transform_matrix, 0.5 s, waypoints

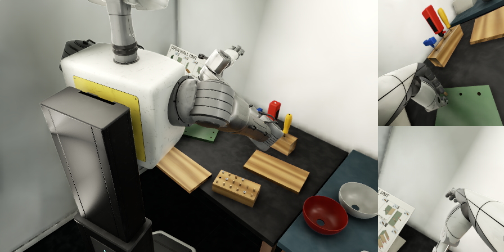R 695 -25 1109, 49 20 -85, 87 -15 47, 104, tips 6 -36 117, 25 138 116, 7 138 116, -12 139 112. L 652 -1 800, 1 -2 -100, -64 77 -2, 3, tips 16 -35 134, 17 -62 135, 7 -47 80, -11 -43 71. Base. Camera -493 -500 1736, 69 39 -61, 50 -87 0
right matrix: 0.034 0.871 0.490 0.695 0.967 -0.152 0.204 -0.025 0.252 0.467 -0.848 1.109; gripper: 0.104; thumb: 0.006 -0.036 0.117; index: 0.025 0.138 0.116; middle: 0.007 0.138 0.116; ring: -0.012 0.139 0.112
left matrix: -0.771 -0.636 0.014 0.652 -0.636 0.771 -0.018 -0.001 0.001 -0.023 -1.000 0.800; gripper: 0.003; thumb: 0.016 -0.035 0.134; index: 0.017 -0.062 0.135; middle: 0.007 -0.047 0.080; ring: -0.011 -0.043 0.071
base: 0.000 0.000 0.000

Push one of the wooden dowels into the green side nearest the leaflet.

right matrix: 0.034 0.872 0.488 0.698 0.967 -0.153 0.205 -0.025 0.253 0.465 -0.848 1.108; thumb: 0.006 -0.037 0.116; middle: 0.007 0.138 0.117
left matrix: -0.770 -0.637 0.000 0.643 -0.637 0.770 -0.002 -0.002 0.002 -0.002 -1.000 0.806; gripper: 0.011; thumb: 0.016 -0.035 0.135; index: 0.015 -0.077 0.137; middle: 0.007 -0.047 0.079
base: 0.000 0.000 -0.001
